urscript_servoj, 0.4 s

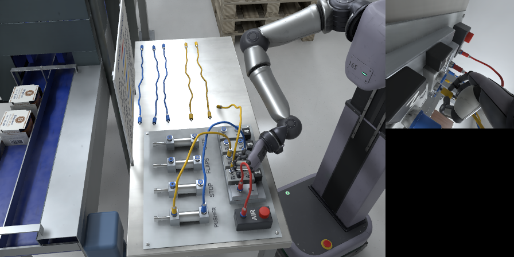R joints 72 23 72 104 -9 77 -148, 542 20 75, 76 -51 -41, 56 83 2, 6, tips 13 26 90, 15 51 92, 6 38 53, -8 36 47. Torso joints 846. Base. Camera 897 544 893, -29 -62 -73, -91 42 -1
servoj([1.2501, 0.4048, 1.2536, 1.8161, -0.1505, 1.3405, -2.5762])
rq_move(236)
set_thumb([0.013, 0.026, 0.090])
set_index([0.015, 0.051, 0.092])
set_middle([0.006, 0.038, 0.053])
set_ring([-0.008, 0.036, 0.047])
set_torso([0.846])
set_base([0.000, 0.000, 0.0000])

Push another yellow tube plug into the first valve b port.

servoj([1.2612, 0.4224, 1.2779, 1.8533, -0.1327, 1.3546, -2.6058])
rq_move(228)
set_thumb([0.014, 0.025, 0.091])
set_index([0.014, 0.054, 0.091])
set_middle([0.006, 0.037, 0.057])
set_ring([-0.008, 0.035, 0.051])
set_base([0.000, 0.000, 0.0001])
